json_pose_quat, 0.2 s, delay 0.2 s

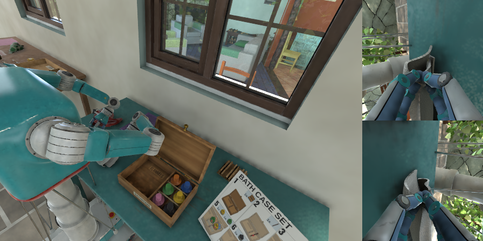R 281 -93 67, -83 1 -56, -39 70 60, 2, tips 0 -4 124, 5 0 127, 0 12 123, -13 0 122. L 283 138 65, -83 0 -55, 38 73 -58, 5, tips 0 5 123, 5 0 124, 0 -13 122, -12 0 122. Base. Camera -80 -699 811, 67 42 -61, 59 -80 10
{"right": {"position": [0.281, -0.093, 0.067], "rotation": [0.432, 0.340, -0.814, -0.188], "gripper": 0.002, "thumb": [0.000, -0.004, 0.124], "index": [0.005, 0.000, 0.127], "middle": [0.000, 0.012, 0.123], "ring": [-0.013, 0.000, 0.122]}, "left": {"position": [0.283, 0.138, 0.065], "rotation": [0.440, -0.325, -0.818, 0.177], "gripper": 0.005, "thumb": [0.000, 0.005, 0.123], "index": [0.005, 0.000, 0.124], "middle": [0.000, -0.013, 0.122], "ring": [-0.012, 0.000, 0.122]}, "base": [0.000, 0.000, 0.000]}

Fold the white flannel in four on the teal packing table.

{"right": {"position": [0.304, -0.093, 0.048], "rotation": [0.438, 0.339, -0.810, -0.192], "gripper": 0.000, "thumb": [0.000, 0.021, 0.106], "index": [-0.035, 0.000, 0.096], "middle": [0.000, -0.018, 0.100], "ring": [0.017, 0.000, 0.101]}, "left": {"position": [0.307, 0.139, 0.046], "rotation": [0.449, -0.321, -0.815, 0.177], "gripper": 0.000, "thumb": [0.000, -0.017, 0.107], "index": [-0.025, 0.000, 0.097], "middle": [0.000, 0.015, 0.101], "ring": [0.017, 0.000, 0.101]}}
